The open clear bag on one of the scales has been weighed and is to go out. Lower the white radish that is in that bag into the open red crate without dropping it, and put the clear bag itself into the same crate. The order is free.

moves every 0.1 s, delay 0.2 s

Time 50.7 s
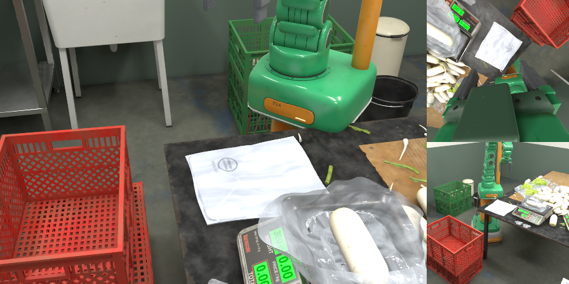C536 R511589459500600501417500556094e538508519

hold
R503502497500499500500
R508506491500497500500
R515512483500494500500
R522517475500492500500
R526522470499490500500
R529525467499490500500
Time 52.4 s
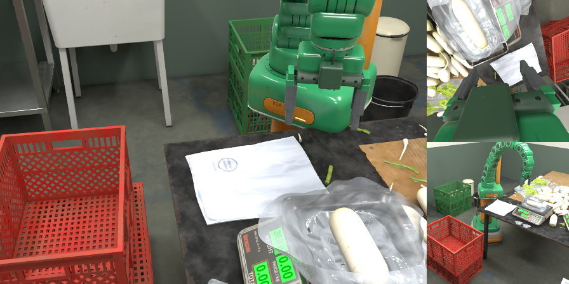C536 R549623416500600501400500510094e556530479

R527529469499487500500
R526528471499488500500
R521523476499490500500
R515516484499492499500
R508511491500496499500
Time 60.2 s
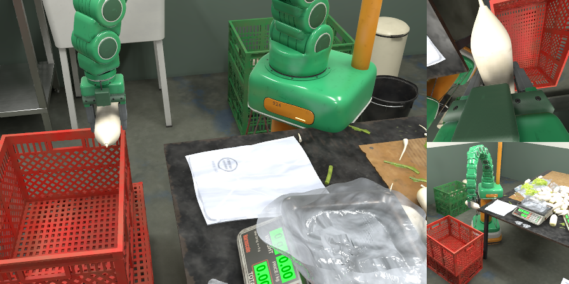C536 R435679500501600499401501484062e465559530

R464533528
R466535528
R468538527
R469539524
R472543522
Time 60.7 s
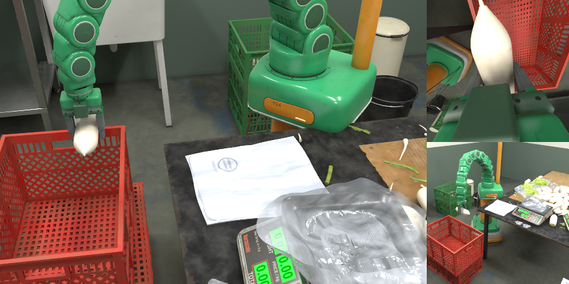C536 R417698514501600499401501484062e449576539

R476545520
R480548518
R482550515
R487552512
R488552509
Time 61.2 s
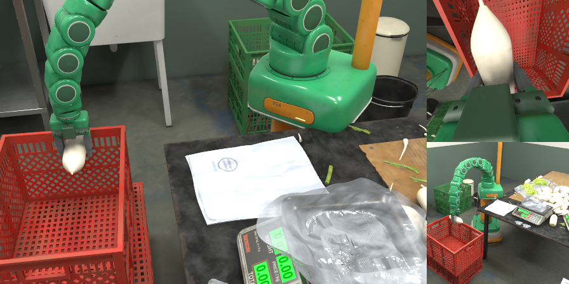C536 R405724524501600499401501484062e438600541

R492554506
R495555504
R497555502
R499555501
R500554500
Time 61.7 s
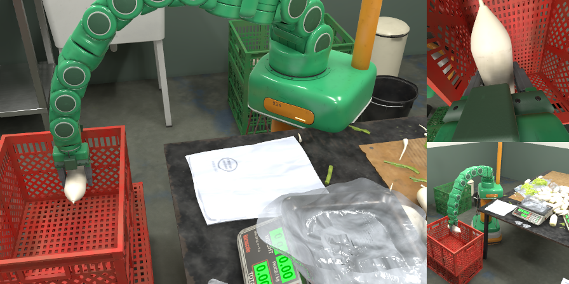C536 R401754527501600500401501485062e433627535

R499554500
R499553499
R500549499
R501538500
R500525498
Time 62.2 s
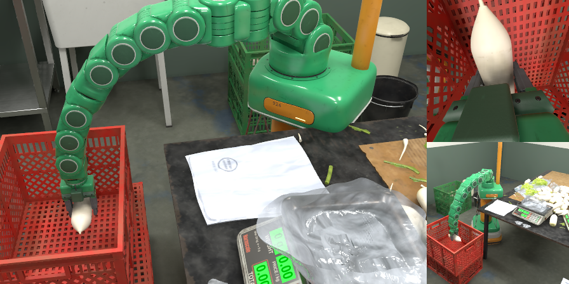C536 R401783528501600500401501485062e431655529

R501513500
hold
hold
hold
R500499500
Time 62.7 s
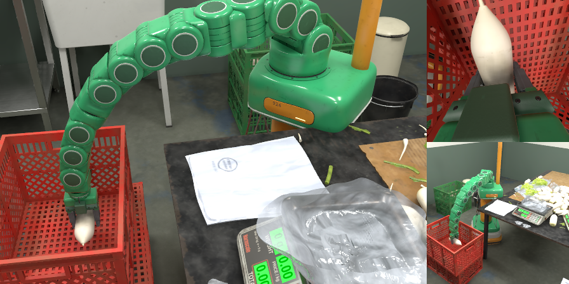C536 R401790527500600500401500485062e431662528

R500503500
R500509500
R500518500
R500527500
R500531501
R499529500
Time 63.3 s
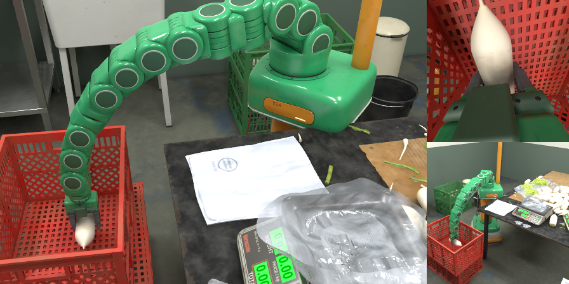C536 R401796527501600500401501485062e432671528

R500524500
R499517500
R499512500
R501511500
R501509500500500500520e499508505
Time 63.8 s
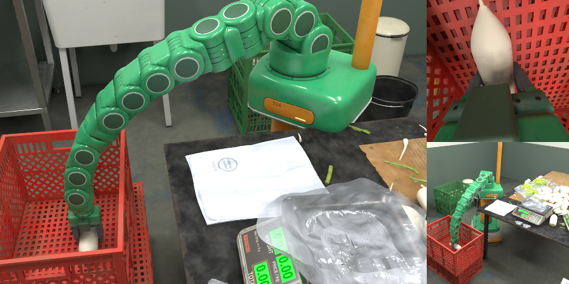C536 R401810527500600500401500485062e434684528

R500504500e498503504
hold
hold
hold
hold
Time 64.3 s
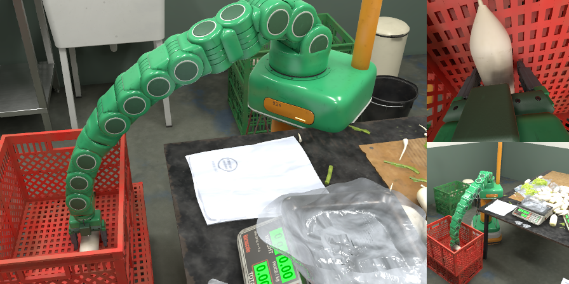C536 R401813527500600500401500485082e433686529

R500490500
R500479500
R500466501500500500503
R499454501
R500447501
R499445500
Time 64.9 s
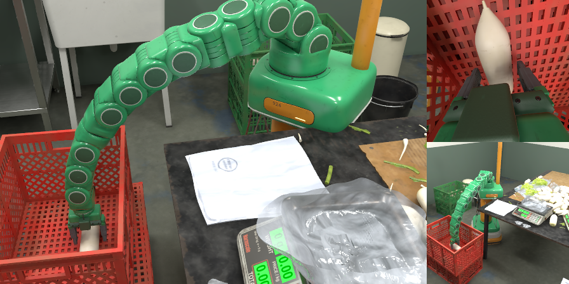C536 R401802527499600500401499485085e431671529

R500445500
R498444501501500499504
R500443501
R500444502
R500444499
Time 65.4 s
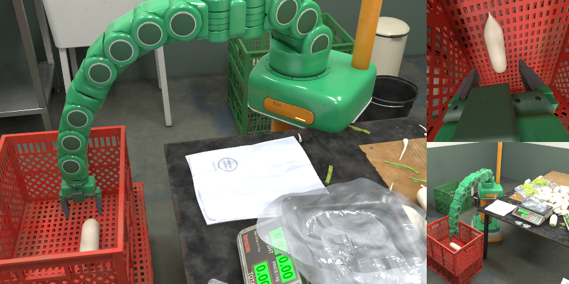C536 R401772527500600500401500485089e430640532

R502445499500500499503
R503445498
R505444495
R509446493
R509446490
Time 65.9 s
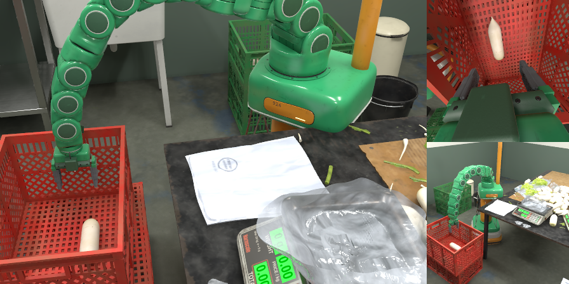C536 R402742526499600500401499484092e434612537

R512447487
R515449484
R517450481
R520452479
R522454476
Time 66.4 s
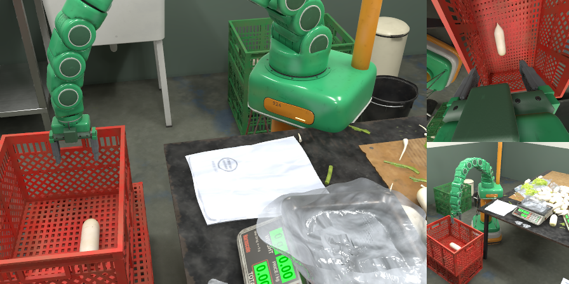C536 R409713519499600500401499484092e443586536

R524457474
R525459472
R527460470
R529462469
R529463469
